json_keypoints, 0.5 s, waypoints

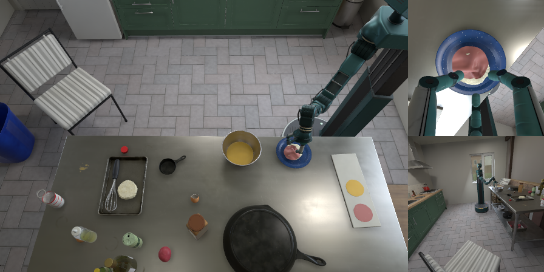R 348 440 978, 1 -4 -100, 12 -99 4, 54, tips 0 -35 152, 31 18 153, -31 18 153. Base. Camera 727 1158 2306, 9 -47 -88, -99 -14 -2
{"arm": {"points": [347.2, 444.9, 1097.9, 343.6, 476.8, 976.5, 352.8, 403.4, 979.5], "thumb": [0.0, -35.2, 152.5], "index": [30.7, 17.7, 152.8], "middle": [-30.7, 17.7, 152.7]}, "base": [0.0, 0.0, 0.000]}

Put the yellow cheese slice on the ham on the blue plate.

{"arm": {"points": [349.5, 427.8, 1122.2, 342.3, 485.7, 1010.9, 351.6, 412.6, 997.5], "thumb": [0.0, -35.6, 152.5], "index": [30.8, 17.7, 152.8], "middle": [-30.5, 17.6, 152.5]}}
